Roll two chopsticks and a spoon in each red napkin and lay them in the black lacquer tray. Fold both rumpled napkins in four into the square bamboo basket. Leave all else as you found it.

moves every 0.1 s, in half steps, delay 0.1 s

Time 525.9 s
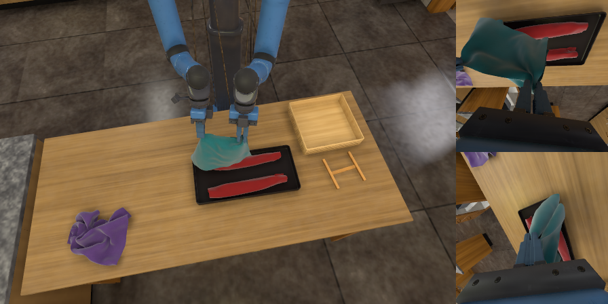C563 R477710378496591458505542591002e452693467 L515705372496593463600500491011e541694459

B482552526
B483551526
B483551525
B484550525
B484549524
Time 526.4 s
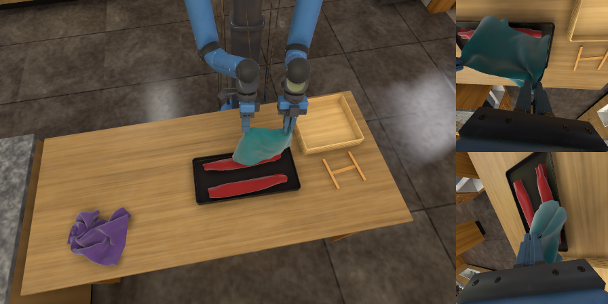C563 R518710384500591458496542591002e484693471 L557705382500593463600500501011e574694471

B485546523
B485545522
B486543522
B487541521
B487539519
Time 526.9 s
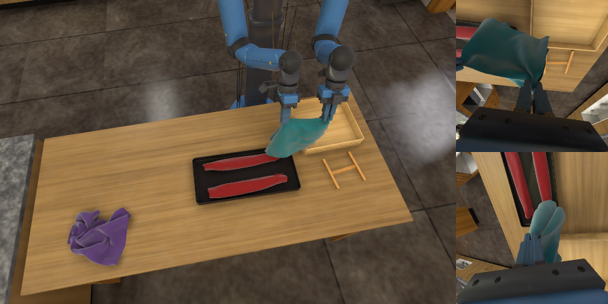C563 R554710394504591458488542590002e512693476 L593705395503593463600500510011e601694485

B488536517
B489533517
B491530516
B491528513
B492525512
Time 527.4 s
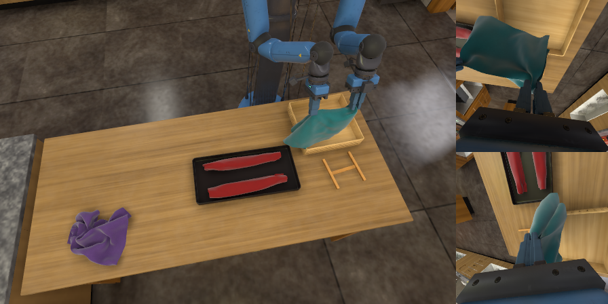C563 R578710402506591458483542589002e529693481 L617705405505593463599501515011e617694494

B493521511
B495517509
B496514507
B497510505
B498507503
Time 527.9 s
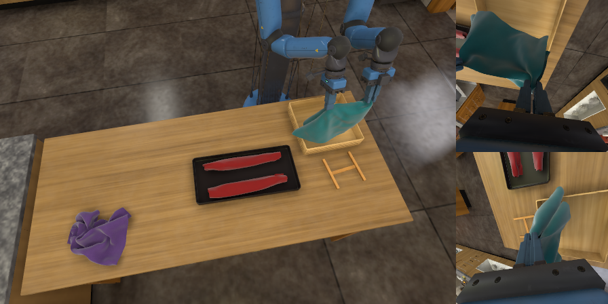C563 R594710408508591458479542588002e542693485 L633705413507593463598501519011e630694502

hold
hold
hold
hold
hold
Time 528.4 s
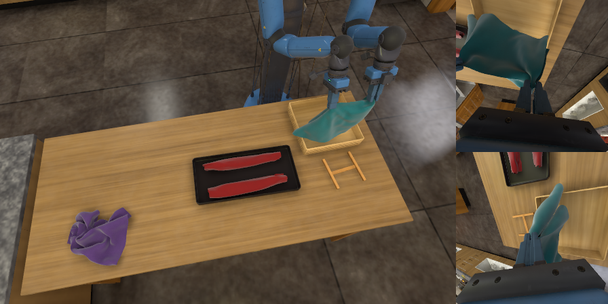C563 R595710408508591459479542588002e543693486 L634705414507593463598500520011e631694502

hold
hold
hold
hold
hold
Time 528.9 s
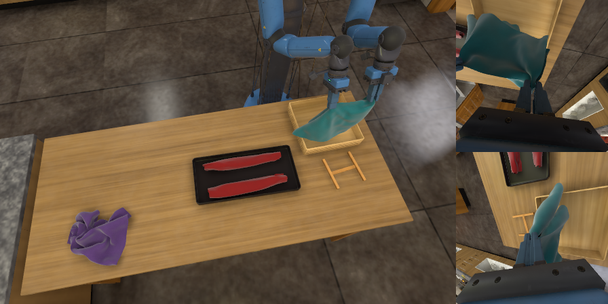C563 R595710408508591459479542588002e543693486 L634705414507593463598500520011e631694502

hold
hold
hold
hold
hold
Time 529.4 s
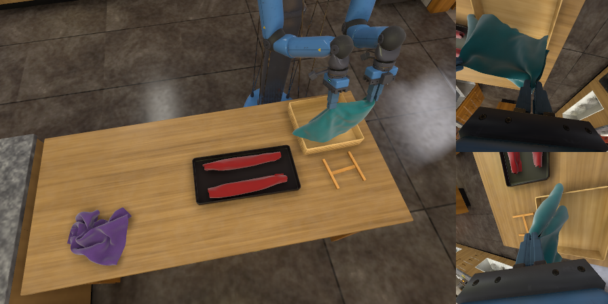C563 R595710408508591459479542588002e543693486 L634705414507593463598500520011e631694502

hold
hold
hold
hold
hold
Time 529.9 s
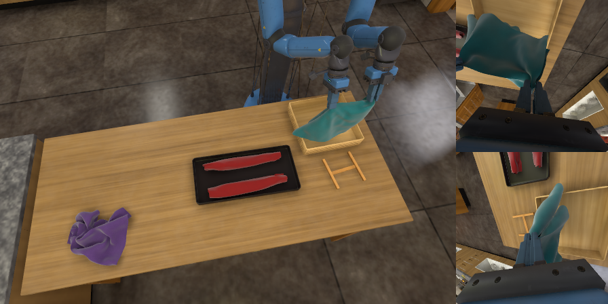C563 R595710408508591459479542588002e543693486 L634705414507593463598500520011e631694502

hold
hold
hold
hold
hold
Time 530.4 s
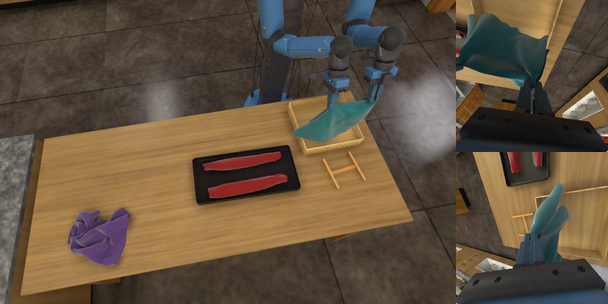C563 R595710408508591459479542588002e543693486 L634705414507593463598500520011e631694502

hold
hold
hold
hold
hold
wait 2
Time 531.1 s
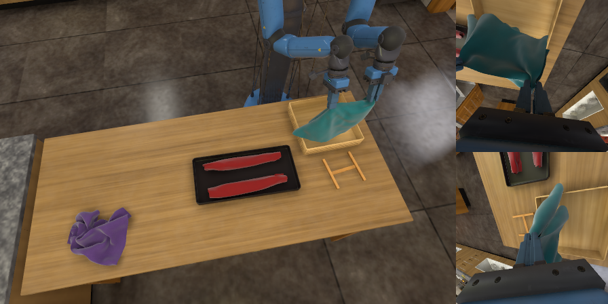C563 R595710408508591459479542588002e543693486 L634705414507593463598500520011e631694502

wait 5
R500496500 L500496500
R498490498 L498490498
R496482496498500500500 L496484496498500500500
R496476494 L496478494
R496472494498500500500 L496474492498502498500
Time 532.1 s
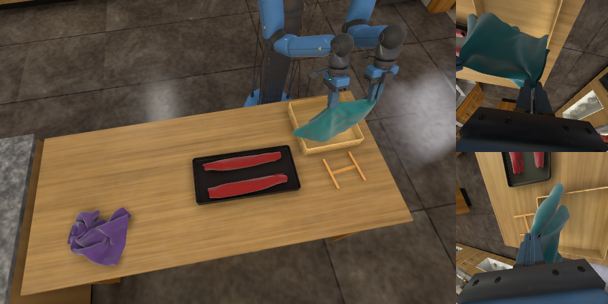C563 R595706408508590458479543588002e544693485 L633702413507592462598501520011e631693500

R496472494496502500500 L496474492498502498500
R496472494 L496476492498500500500
R496474494498500500500 L496476494498500500500
R496480494 L496482494
R498488496498500500500 L498488496498500500500
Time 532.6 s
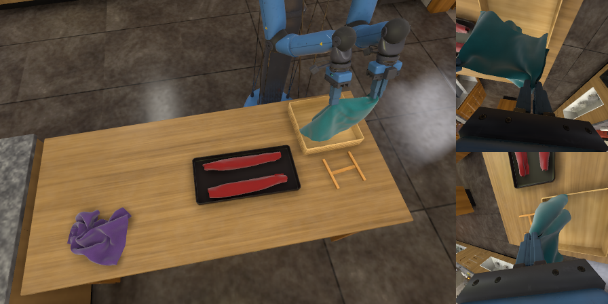C563 R594700406508589456479545587002e545692482 L632695411508592461598500519011e630692496

R498494498
hold
R500498502
hold
hold
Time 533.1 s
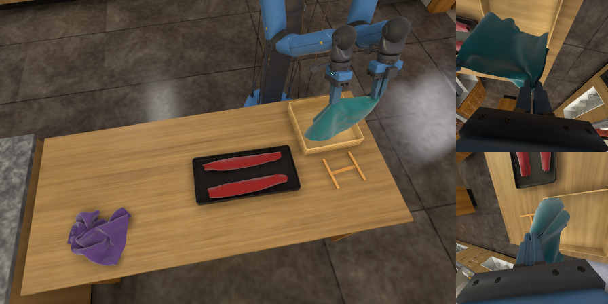C563 R594699406508589455480546587002e545692482 L632695411507591460598500519011e630692496

hold
hold
hold
hold
hold
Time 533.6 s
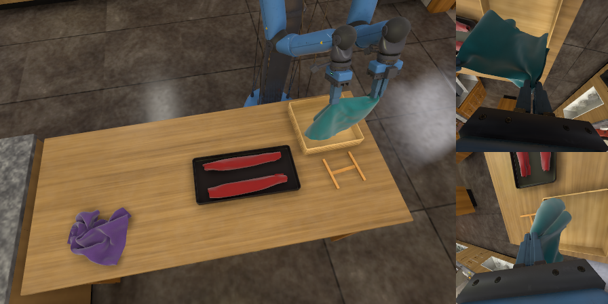C563 R594699406508589455480546587002e545692482 L632695410507591460598500519011e630692496

hold
hold
hold
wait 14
R500500492 L500500492
R502502480 L502502482
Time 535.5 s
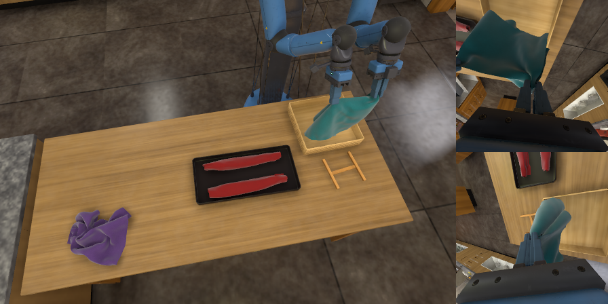C563 R594699405508589455480546587002e546692482 L632695410507591460598500519011e630691495

R504506466 L504506466
R504510454 L506510454
R507512446 L509512446
R507514444 L509514444
R507516448 L509518448
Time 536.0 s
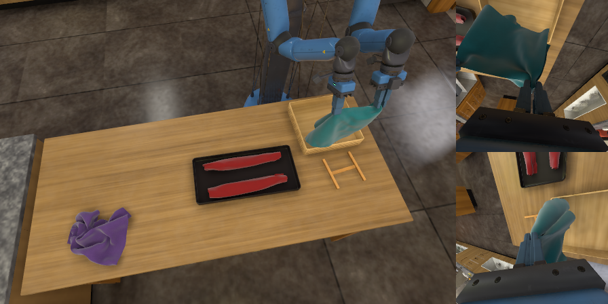C563 R595702393508589456480545587002e548689475 L634698397507592461598500519011e631688487

R506522452500500500500 L506524454500500500500
R506528454 L506530456502500500500
R506530458502500500500 L508534458502500500500
R506532466 L506536468502500500500
R506532476 L504536478502500500500
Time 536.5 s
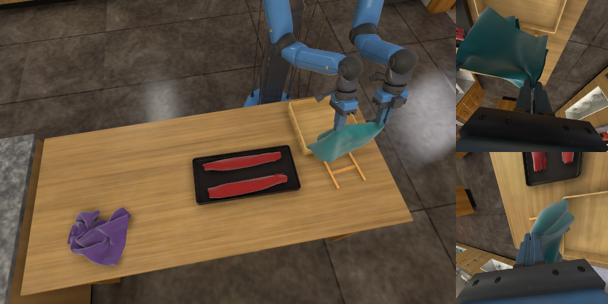C563 R597710380508590457480544588002e551685468 L636707386507592463598500519011e632685481

R500530500 L500534502
R496526522 L496530526
R492526540 L492528542
R492524548 L491528550
R492526548 L491530552
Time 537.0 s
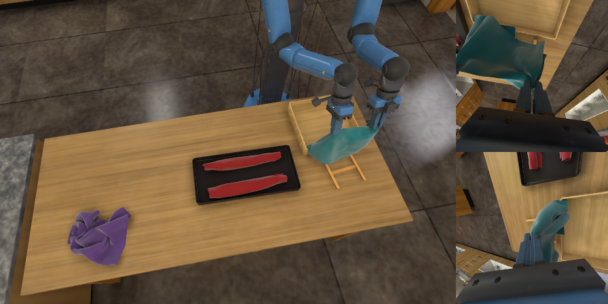C563 R596718386508590456480544587002e547689474 L635715392507592463598500519011e631689489

R492528546 L491530550502500500500
R492532546502500500500 L490532548
R492532544 L490534546504500500500
R492532544502500500500 L492536546504500500500
R492532546504500500500 L492534548504500502500
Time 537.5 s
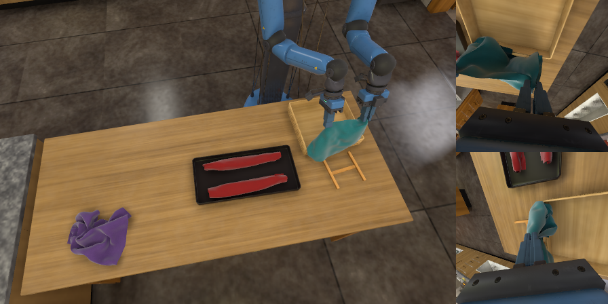C563 R594726398508590457480543588002e541693485 L633725405507593465598500519011e631694502

R492534546 L492534548506500502500
R492532544 L492536546
R492532542502500502500 L492536544504500500500
R494530540 L492532542504500500500
R494522530502500500500 L494522532504502500500
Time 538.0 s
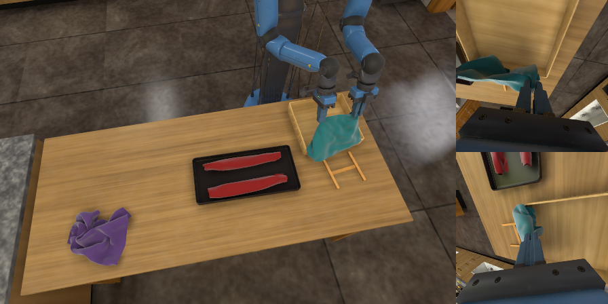C563 R592735410507591459479541589002e535696494 L630734418506595469598500519011e631696514

R496514518 L496514520
R500506510 L498508510
hold
R500500500
hold
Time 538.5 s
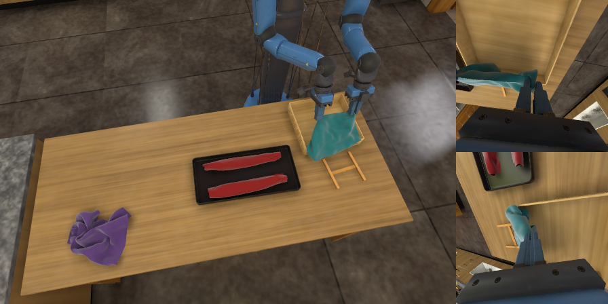C563 R591737413507591460479541589002e534696496 L630736420506595470598500518011e631696517

hold
hold
R500504504 L500504504
R500510510502500500500 L500510510502500502500
R500518518 L500518518504500502500
R498524522504500500500 L500524524504500500500
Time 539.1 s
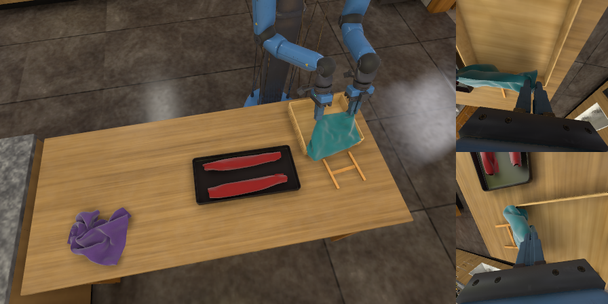C563 R591739415507592461480540589002e533696497 L630739422505596471598500518011e631696518

R498526526 L500528528504500500500
R500528528504500502500 L500530530506500500500
R500530530504500502500 L500532530506500502500
R500530528504498500500 L500530528506500502500
R498528528504500500500 L500530530506500500500
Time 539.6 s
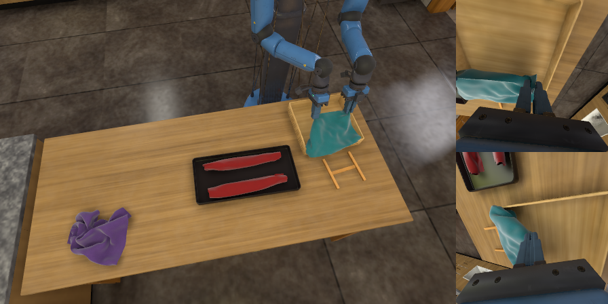C563 R591747422506593463479537591002e531696499 L629746429504597475598500518011e631697523

R498528528504500500500 L500532530506500500500
R498530528 L500532530506500502500
R498530526504500500500 L498530528504500502500
R498532526 L496532526504500500500
R496532526504500502500 L496534526506500500500
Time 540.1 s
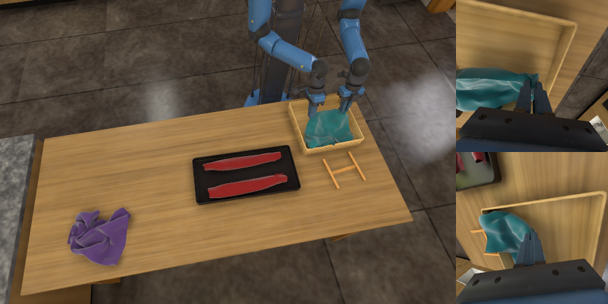C563 R590756430506594467479534592002e527697503 L629756438504598481598500518011e631697529

R496534524 L496532526506500500500
R496532524502500500500 L496532526506500502500
R494532526504500500500 L496532528506500502500
R496532528 L496532528506500500500
R496528528502500500500 L494528528506500500500
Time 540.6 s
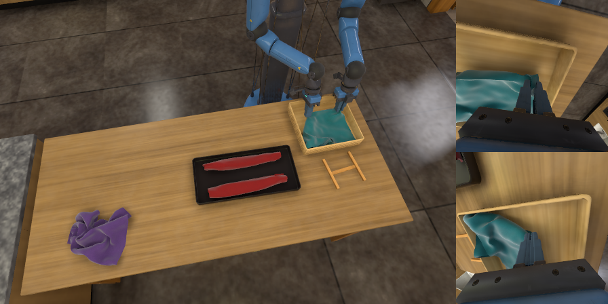C563 R589764436505595469479531593002e525697505 L628764445503599486598500519011e632697532

R496524526504500500500 L494524528506500502500
R496518522 L496518522
R496512514 L498512514502500500500
R498506506 L498504508502500500500
L500500502
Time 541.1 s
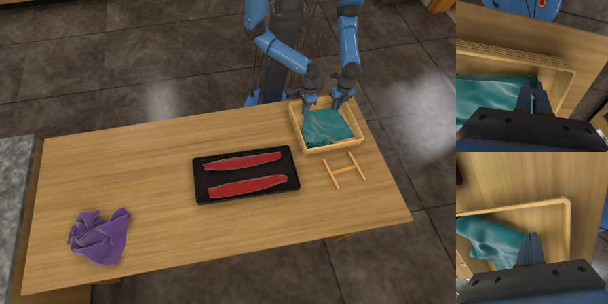C563 R588769442505596471479529593002e523697507 L627769450502599490598500519011e632696535

hold
R500498500
hold
hold
R500490498 L500490496498500500500
R502478496 L502478492496500498500
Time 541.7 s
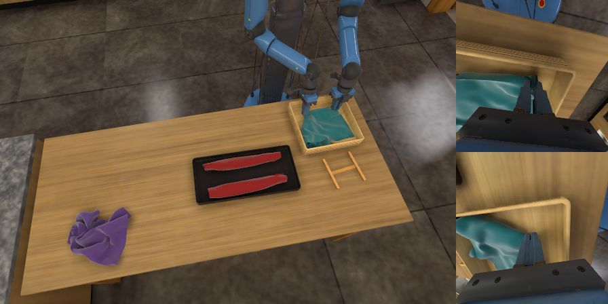C563 R588769441505596471479529593002e523697507 L627769450502599490598500519011e632696535

R504464490498500500500 L504462486492500498500
R506450484496500500500 L504450480490500498500
R506444480496500500500 L504442476490500498500
R506442476494500500500 L504440472488500498500
R506442472492500498500 L506440470488500498500
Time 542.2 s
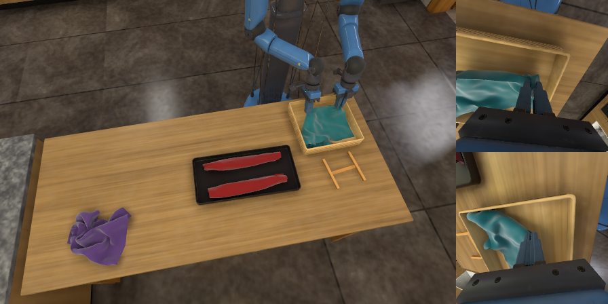C563 R589757438506595468479532592002e524697506 L628757445503598481598500519011e632696536

R506444468492500498500 L506440468488500498500
R504446468492500500500 L504440468488500498500
R504444468492500500500 L504440468488500498500
R504444468492500498500 L504440468490500498500
R504444470492500498500 L504440468490500498500
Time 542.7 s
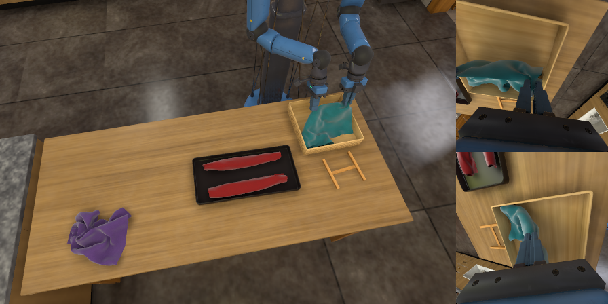C563 R591741429507592461479539590002e527697504 L629740436505595470598500519011e632697532

R506444468492500500500 L504440468488500496500
R506444468494500500500 L506440468490500498500
R504444468496500500500 L506442466492500498500
R506442464494500498500 L506442464492500498500
R506444464 L504442464492500498500
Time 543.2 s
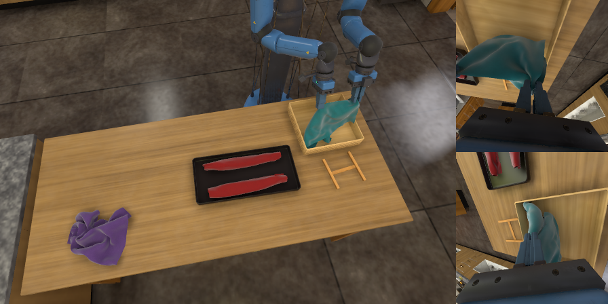C563 R592726420508590456480545587002e532696498 L631724427507592462598500519011e631697524

R504444464496500500500 L504444466494500500500
R504442464496500500500 L506444464494500500500
R506442464494500500500 L506442464494500498500
R506442466494500500500 L504442466494500498500
R504444466494500500500 L504442466494500498500
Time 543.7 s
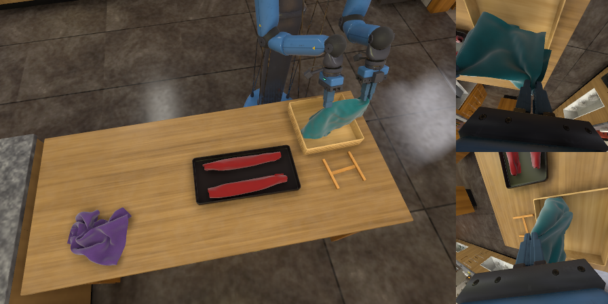C563 R594710410509587452480549585002e540694489 L632708418508590456598500518011e631696511

R504442468494500498500 L504442468490500498500
R504438470492500498500 L504440470488500498500
R504436474490500498500 L504438472486500498500
R504436474488500498500 L504436474486500498500
R504440476488500498500 L504438476486500496500
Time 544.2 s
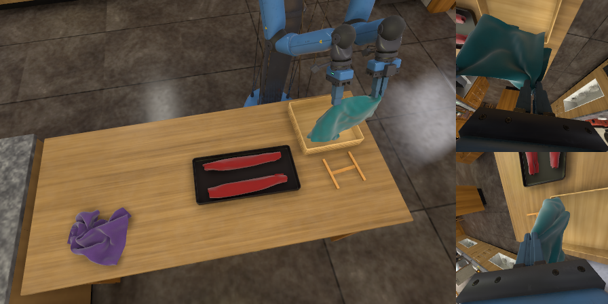C563 R595695403510584447481554582002e545692483 L634693410510585448598500519011e630694502

R504444478488500498500 L504442478486500496500
R502456484492500500500 L502458484490500498500
R502472490494500500500 L500472490494500500500
R502486494 L500486494
hold
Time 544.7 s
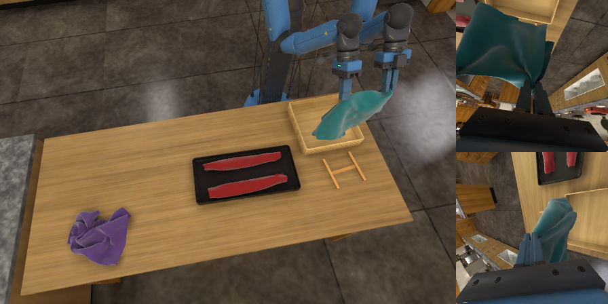C563 R596682397511579439481562577002e550689477 L634680405511579440598500518011e630691495

hold
hold
hold
hold
hold
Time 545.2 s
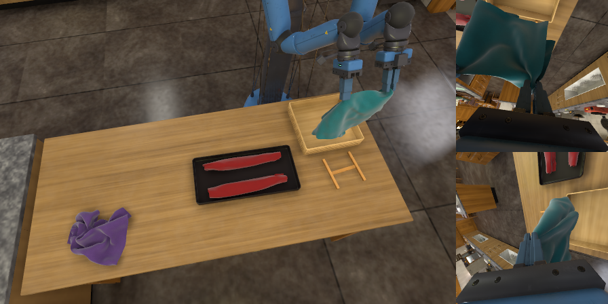C563 R596682397511579439481562577002e550689477 L634680405511579440598500518011e630691495

hold
hold
hold
hold
hold
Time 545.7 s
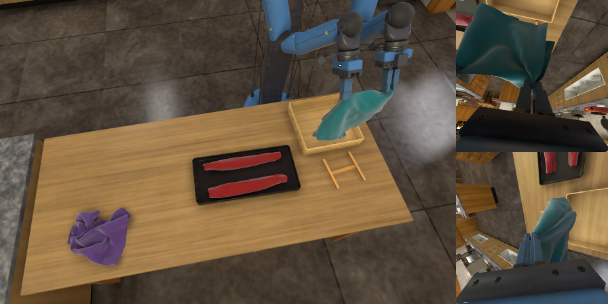C563 R596682397511579439481562577002e550689477 L634680404511579440598500518011e630691495

hold
hold
hold
hold
hold
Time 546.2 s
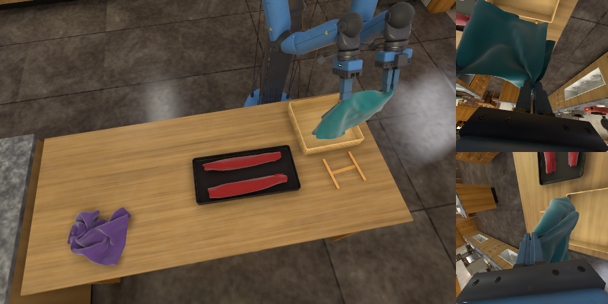C563 R596682397511579439481562577002e550689477 L634680404511579440598500518011e630691495

hold
B500498500
B500494500
B500489500
B500485500
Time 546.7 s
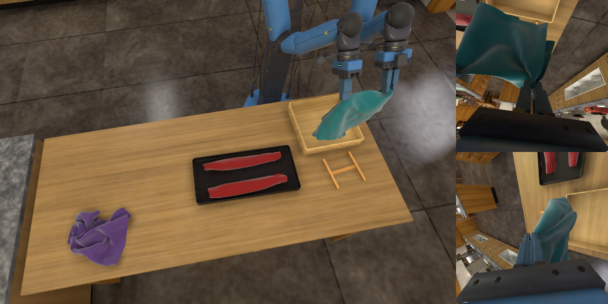C563 R595682397511579439481562577002e549689477 L634680404511579440598500518011e629691495

B500481499
B500477499
B500473499
B500470500
B500466500
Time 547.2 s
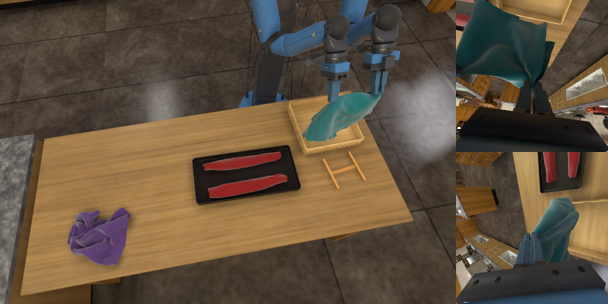C563 R582682394511579439482562577002e534689474 L620680402511579440598500518011e614691492

B499462499
B499459499
B500456499
B500453499
B499449499
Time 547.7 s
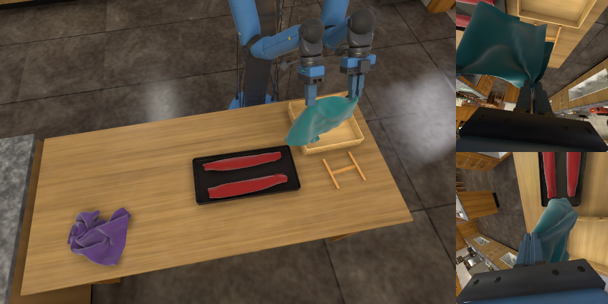C563 R562682391511579439482562577002e517689471 L601680398511579440598500518011e597691488

R498500500 B499447499
B500445498
B500443498
B500440499
B500439499
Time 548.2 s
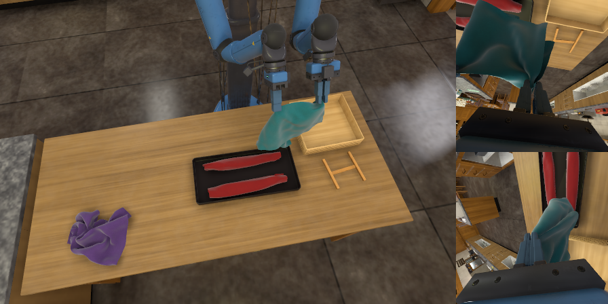C563 R532682385510579439482562577002e487689466 L571680392510579440598500517011e568691482

B499438498
B499437498
B500436499
B500435499
B499434499
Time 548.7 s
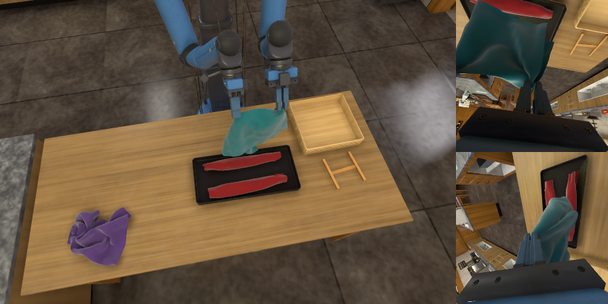C563 R494682378510579439483562577002e446689459 L533680385510579440599500517011e526691475

B499435498
B500435498
B500436499
B499436499
B499438498
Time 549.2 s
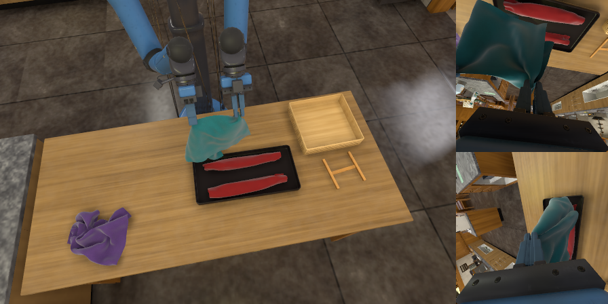C563 R461682373510579439483562577002e417689454 L500680379510579440599500516011e498691469

B500440498
B500441499
B500443499
B500445499
B499448499
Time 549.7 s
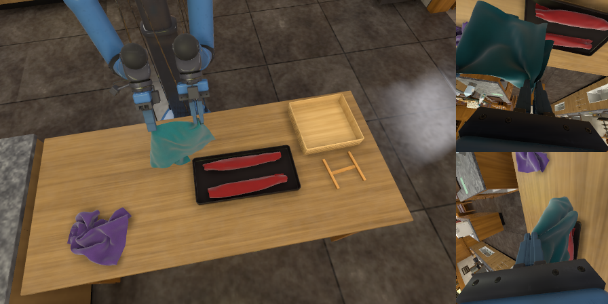C563 R425682366510579439484562577002e378689447 L464680373510579440599500516011e459691462

B499450499
B500453499
B500456499
B500460499
B500463499
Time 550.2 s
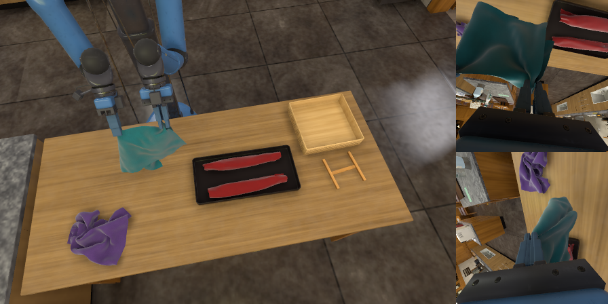C563 R398682362509579439484562577002e353689443 L437680368509579439599500515011e434691458

B500467499
B499470499
B500474499
B500478500
B500483500
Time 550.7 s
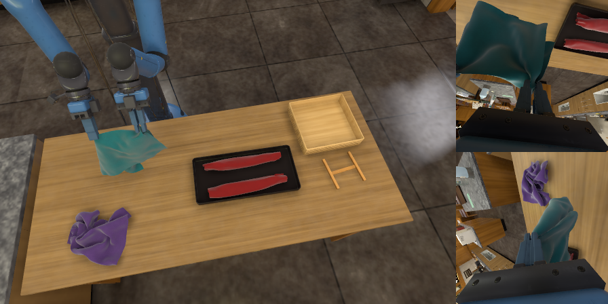C563 R383682360509579439484562577002e340689441 L422680366509579439599500515011e421691456

B499487500
B500491500
B500495500
hold
hold
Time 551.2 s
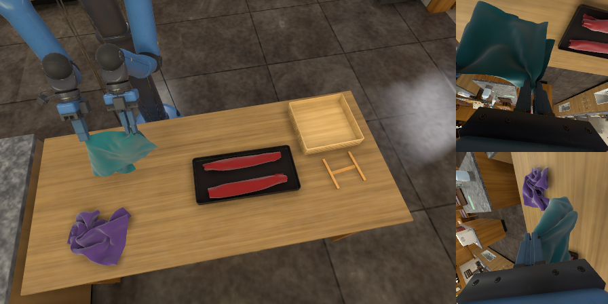C563 R376682359509579439484562577002e333689440 L415680365509579439599500515011e414691455

hold
hold
hold
hold
hold
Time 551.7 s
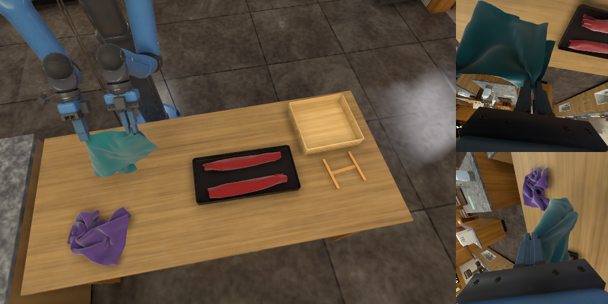C563 R377682359509579439484562577002e333689440 L416680365509579439599500515011e414691455

hold
hold
hold
hold
hold
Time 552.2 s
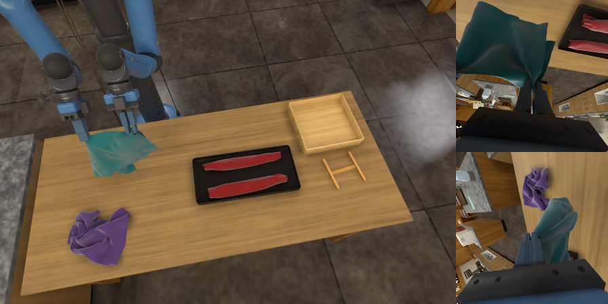C563 R377682359509579439484562577002e333689440 L415680365509579439599500515011e414691455

hold
hold
hold
hold
hold
R500500500500500500528
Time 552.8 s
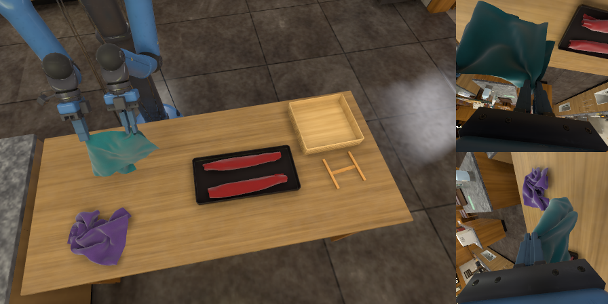C563 R377682359509579439484562577002e333689440 L415680365509579439599500515011e414691455

hold
hold
hold
hold
hold
